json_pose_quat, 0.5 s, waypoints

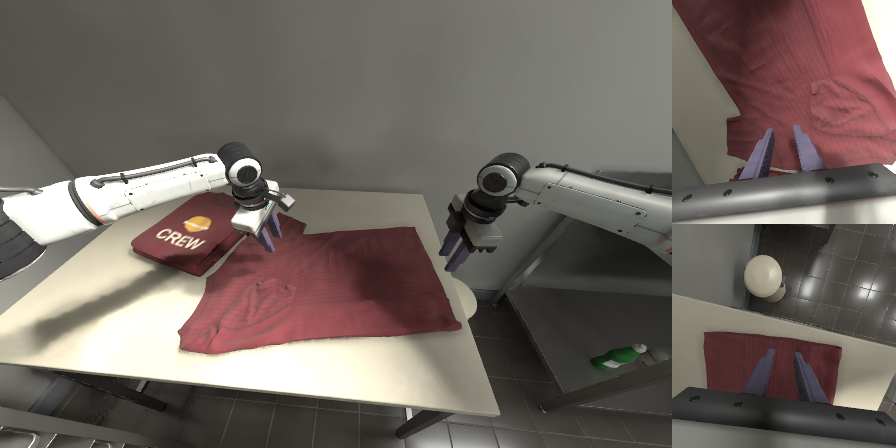R 518 -287 110, 9 0 -100, -100 0 -9, 36. L 572 170 122, 21 0 -98, -94 26 -20, 36. Base. Head 0 42. Camera 152 0 562, 74 0 -67, 0 -100 0
{"right": {"position": [0.518, -0.287, 0.110], "rotation": [0.032, -0.706, 0.707, -0.033], "gripper": 0.036}, "left": {"position": [0.572, 0.170, 0.122], "rotation": [0.084, -0.605, 0.789, -0.066], "gripper": 0.036}, "base": [0.000, 0.000, 0.000], "head": [0.000, 0.734]}

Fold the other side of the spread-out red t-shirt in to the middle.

{"right": {"position": [0.519, -0.287, 0.109], "rotation": [0.031, -0.706, 0.707, -0.033]}, "left": {"position": [0.573, 0.170, 0.121], "rotation": [0.080, -0.603, 0.791, -0.060]}, "base": [0.081, 0.000, 0.000]}
